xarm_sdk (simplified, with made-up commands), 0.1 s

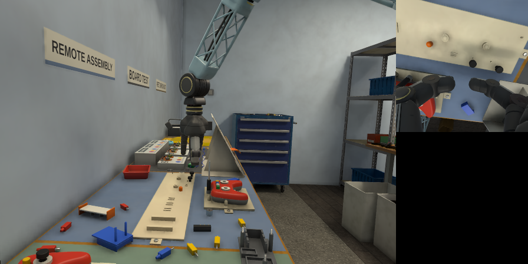R 547 -549 885, -2 -2 -100, -15 -99 2, 22, tips 0 -23 158, 30 124 157, 0 21 160, -30 124 157. Camera 775 347 1103, -26 -96 -11, -97 26 3
arm.set_servo_cartesian([546.9, -548.7, 884.7, 178.7, 0.7, -8.5])
arm.set_gripper_position(121)
arm.move_thumb(0.0, -23.5, 158.0)
arm.move_index(30.3, 124.1, 156.8)
arm.move_middle(0.0, 21.5, 160.1)
arm.move_ring(-30.3, 124.2, 157.3)

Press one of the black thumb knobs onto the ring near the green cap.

arm.set_servo_cartesian([550.2, -573.5, 860.1, 178.3, 0.4, -6.1])
arm.move_thumb(0.0, -23.6, 158.1)
arm.move_index(30.3, 124.9, 157.1)
arm.move_middle(0.0, 21.8, 160.4)
arm.move_ring(-30.3, 124.4, 157.4)
